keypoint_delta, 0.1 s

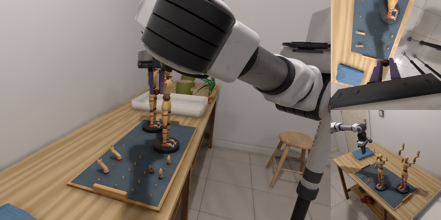R -26 159 625, 0 100 1, 98 0 19, 19. Base. Camera 486, 0 34 94, 100 -1 0

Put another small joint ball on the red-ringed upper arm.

R503444540519500503482500496
